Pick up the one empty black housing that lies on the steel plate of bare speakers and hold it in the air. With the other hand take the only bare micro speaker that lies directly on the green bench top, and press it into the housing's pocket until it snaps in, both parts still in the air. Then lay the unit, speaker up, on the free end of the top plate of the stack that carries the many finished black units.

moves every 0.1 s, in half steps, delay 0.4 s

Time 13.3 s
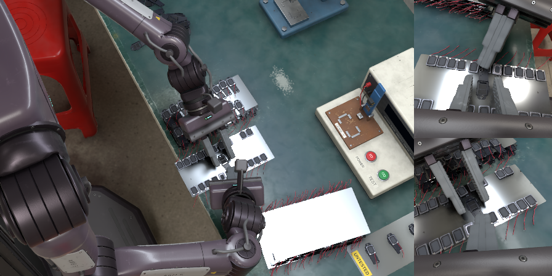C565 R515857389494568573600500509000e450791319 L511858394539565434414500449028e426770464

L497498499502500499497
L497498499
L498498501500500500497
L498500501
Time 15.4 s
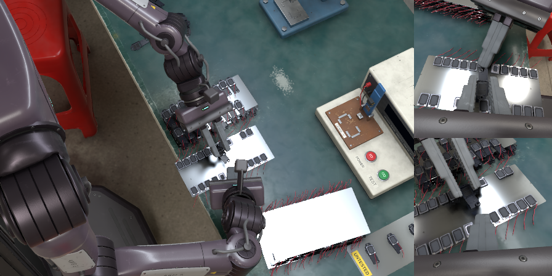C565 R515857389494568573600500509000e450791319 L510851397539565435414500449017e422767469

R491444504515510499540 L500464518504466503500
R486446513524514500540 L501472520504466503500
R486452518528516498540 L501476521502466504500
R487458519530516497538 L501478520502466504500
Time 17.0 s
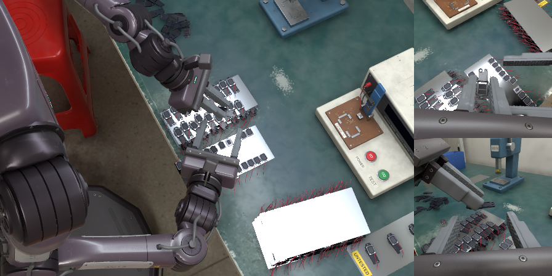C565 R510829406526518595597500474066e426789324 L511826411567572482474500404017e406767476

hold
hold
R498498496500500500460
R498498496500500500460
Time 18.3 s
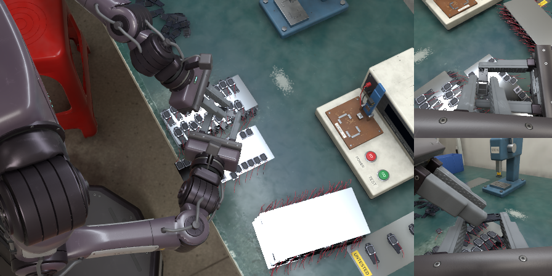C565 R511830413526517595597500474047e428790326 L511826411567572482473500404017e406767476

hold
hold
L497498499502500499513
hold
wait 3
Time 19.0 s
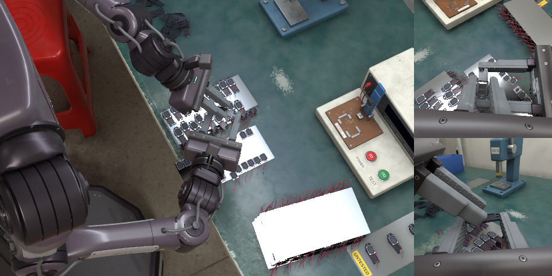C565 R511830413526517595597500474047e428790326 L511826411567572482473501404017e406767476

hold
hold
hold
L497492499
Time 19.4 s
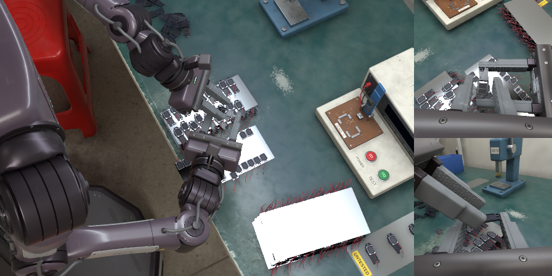C565 R511830412526517595596500474047e428790326 L510826411567572482473501404030e406767476

L495480498
L490466507500502500500
L484454521500510500500
L478460542499518498500
L473482559497528499500
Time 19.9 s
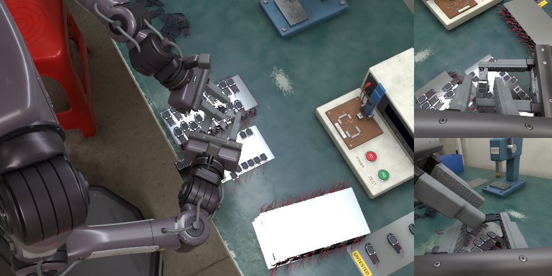C565 R511830413526517595597500474047e428790326 L510824411567572482473501404030e406766477

L469504566497534499512
L468516562499534498500
L466528554499536498500
L465536548497536499500
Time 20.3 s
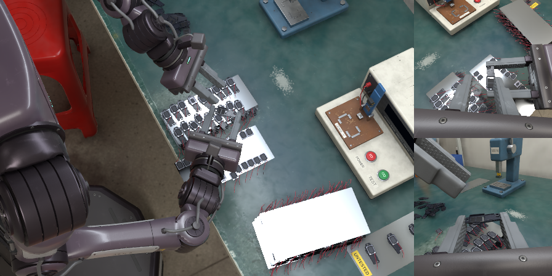C565 R511830412526517595597500474047e428790326 L506817420564571473461500408030e399758484

L463542544497534499500
L463546542499534498500
L462548540499536498500
L462550540499536498500
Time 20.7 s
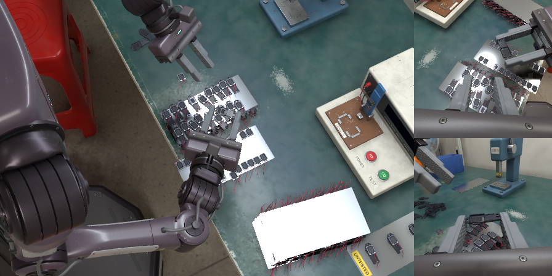C565 R511830413526517595597500474047e428790326 L498823433555570455437500422041e393751489

L466552536499532498500
L470556530499526498500
L479556521500518500500
L490552507
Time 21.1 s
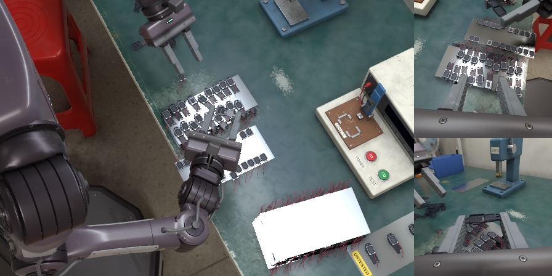C565 R511830413526517595597500474047e428790326 L490834443542569441419500442042e394750489

L497542499500502500500
L496534497
L499520498
L499508498
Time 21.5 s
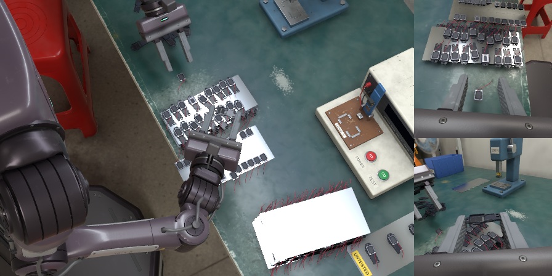C565 R511830413526517595596500474047e428790326 L486847448534568435411500454042e401753487

hold
hold
hold
hold
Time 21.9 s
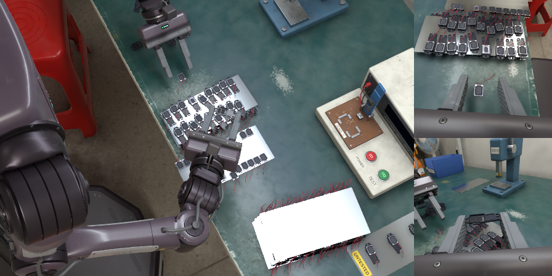C565 R511830413526517595597500474047e428790326 L485852448534568435411500454042e403755486

hold
L500498496
hold
L500498496
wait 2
L504508498500500500497
L505516497
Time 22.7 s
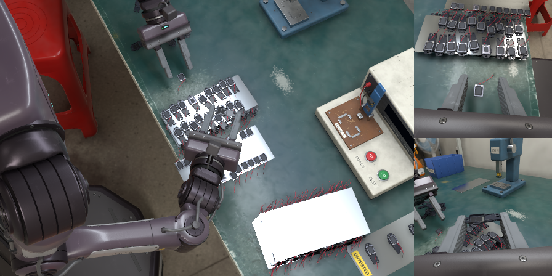C565 R511830413526517595597500474047e428790326 L485852448534568435411500454042e403755486

L505520497
L504520498
L501516497
L497512499503500501497e513500498
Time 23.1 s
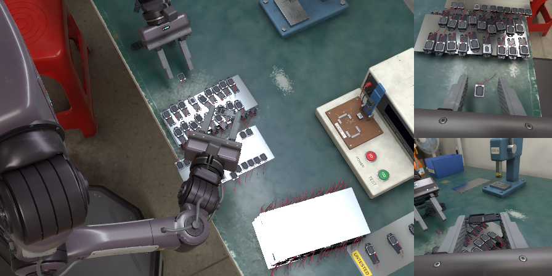C565 R511830413526517595597500474047e428790326 L486854448534568435411500454042e405757485

L497506499e509496500
L501500497500500500497e506498499
hold
L499498498500500500497
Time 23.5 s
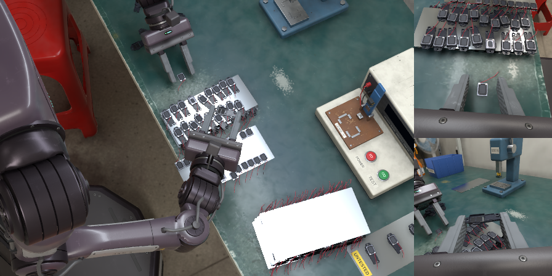C565 R511830413526517595597500474047e428790326 L487858448534568435411500454036e407758483

hold
L499498498502500499497
hold
L498498496500500500497
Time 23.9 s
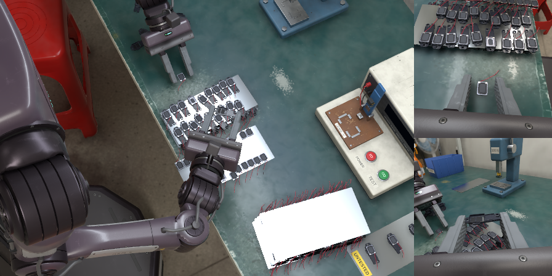C565 R511830413526517595597500474047e428790326 L487858448533568435411500454030e408758483

hold
L499498498500500500497
hold
L499498498500500500497
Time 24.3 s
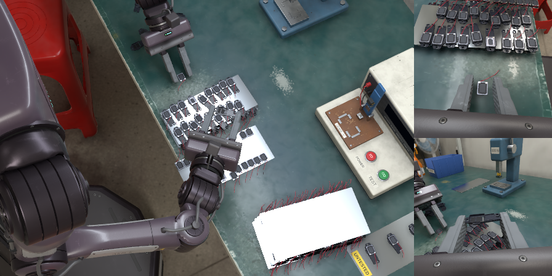C565 R511830413526517595597500474047e428790326 L487858448533569435411500454024e407757484

hold
L499498498500500500497
hold
L501498497500500500497
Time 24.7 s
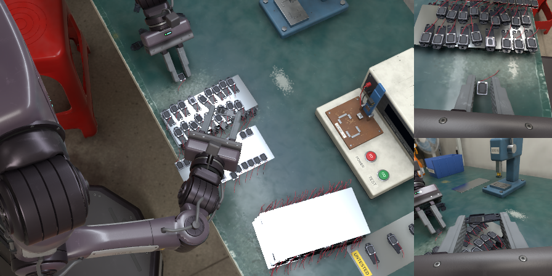C565 R511830413526517595597500474047e428790326 L487858448533569435411500454018e407758484

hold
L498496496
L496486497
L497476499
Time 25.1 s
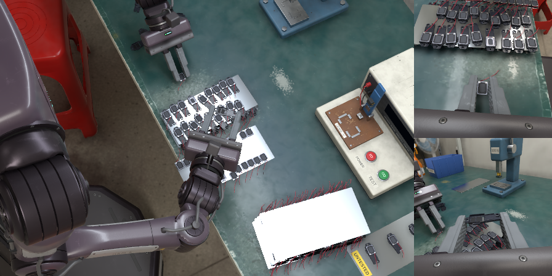C565 R511830413526517595597500474047e428790326 L487858448533568435411500454014e408758483

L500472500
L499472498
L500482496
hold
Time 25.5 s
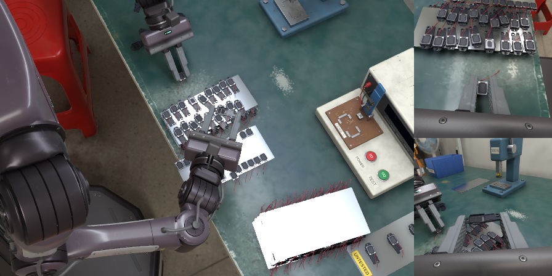C565 R511830413526517595597500474047e428790326 L487855448533568435411500454014e406756485

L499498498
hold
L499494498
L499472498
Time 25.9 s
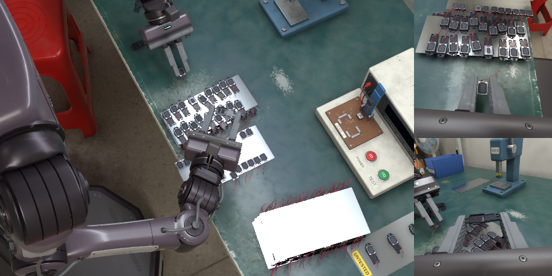C565 R511830413526517595597500474047e428790326 L487852448533568435411500454015e405755486

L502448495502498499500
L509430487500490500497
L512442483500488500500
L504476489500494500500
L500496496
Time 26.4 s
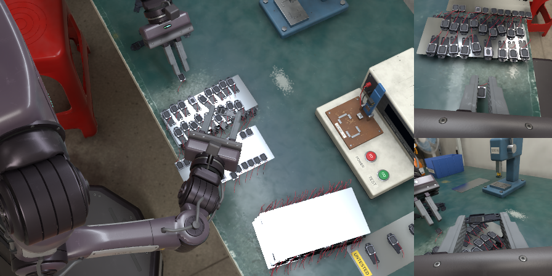C565 R511830413526517595597500474047e428790326 L487848448534569435411500454012e402752488

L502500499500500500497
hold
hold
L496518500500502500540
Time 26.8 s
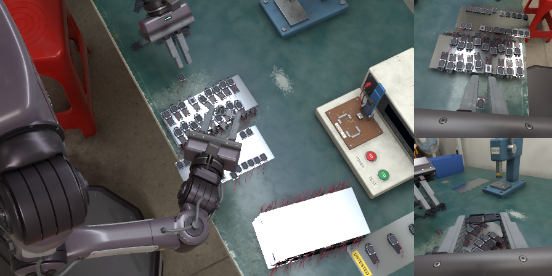C565 R511830413526517595597500474047e428790326 L488839446537569438414500449008e398750489

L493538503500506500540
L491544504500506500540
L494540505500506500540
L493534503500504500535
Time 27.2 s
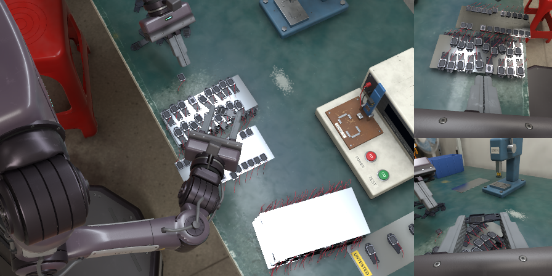C565 R511830413526517595597500474047e428790326 L489839446537569438414500449000e399750489

L495524503499502498500
L496512500
hold
hold
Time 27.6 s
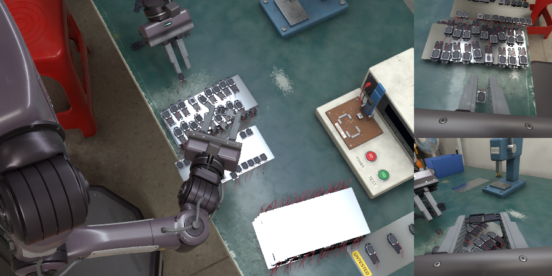C565 R511830413526517595597500474047e428790326 L487849448534568436412500453028e404754487

L498508496503502501497
L498518496503504501500
L499522498
L500520500
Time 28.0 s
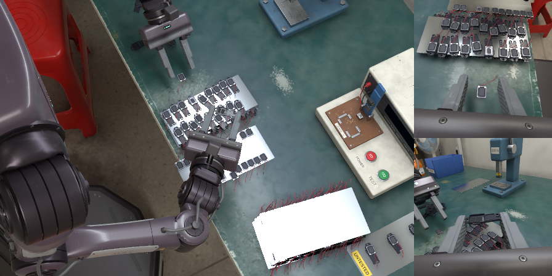C565 R511830413526517595597500474047e428790326 L487852448534568435412500453042e404755486

L499516498e515502495
L497510499500500500497e514498498
L499504498e508498498
L498502496502500499497
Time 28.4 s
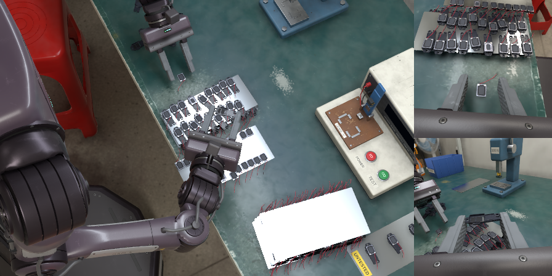C565 R511830413526517595597500474047e428790326 L487856448533568435411500455039e407757484

hold
L499498498500500500497
hold
L499498498501500502497
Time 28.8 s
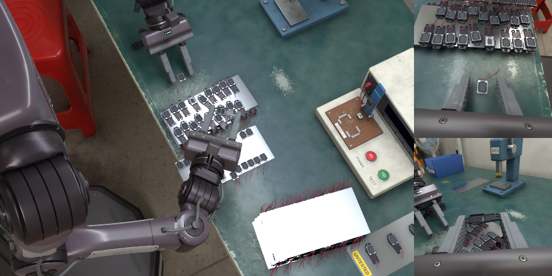C565 R511830413526517595597500474047e428790326 L486858448533568435411500455036e409756484

hold
L499498498500500500497
hold
L499498498500500500497
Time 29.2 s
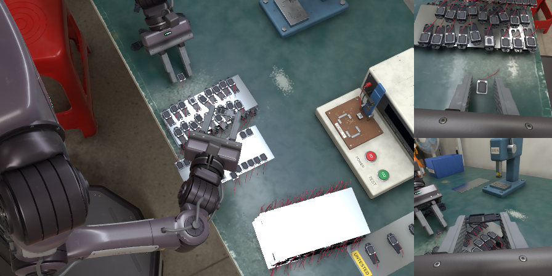C565 R511830413526517595597500474047e428790326 L486858448533569435411500455027e409756484

hold
L501498497500500500497
hold
L499498498502500499497
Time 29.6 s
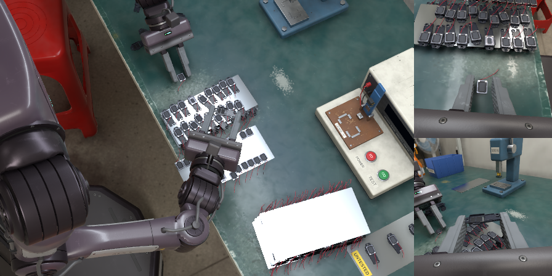C565 R511830413526517595597500474047e428790326 L486858448533569435411500455021e409756484

hold
L498498496500500500497
hold
L499496498
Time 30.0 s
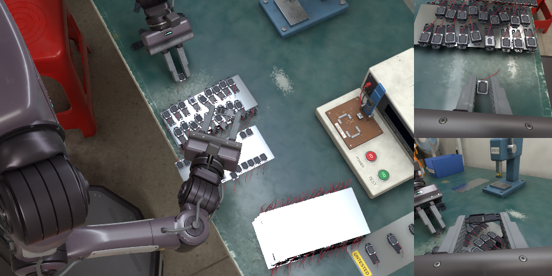C565 R511830413526517595597500474047e428790326 L487858448532569435411500455015e409756484

L499486498
L499476498
L499470498
L499472498
L499482498
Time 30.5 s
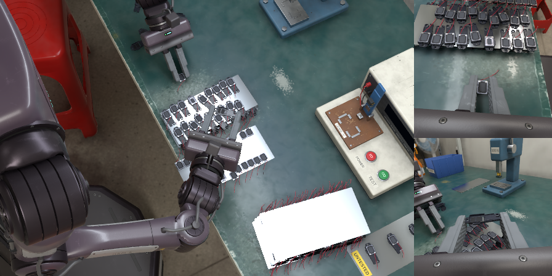C565 R511830413526517595597500474047e428790326 L486858448532569435411500455014e408755485

hold
hold
hold
L498472496
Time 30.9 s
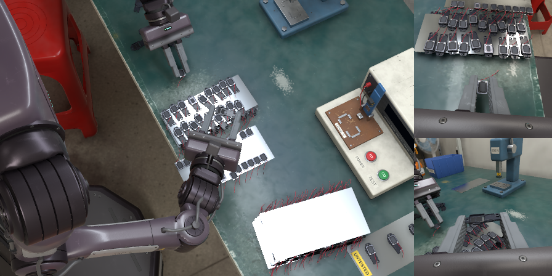C565 R511830413526517595597500474047e428790326 L487852448533569435411500455014e406753487

L500444496500498500500
L509428487500490500500
L521424474500480500500
L528430467499472498500
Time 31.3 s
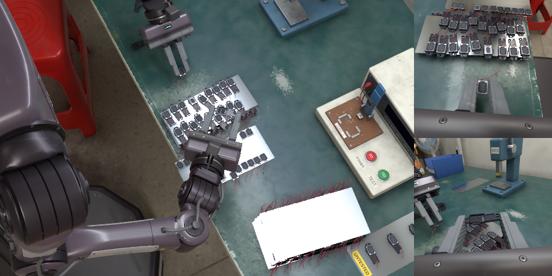C565 R511830413526517595597500474047e428790326 L486850448532569435411500455014e405752488

L533440462499468498500
L534446459500466500500
L536448460500466500500
L534452459499466498500
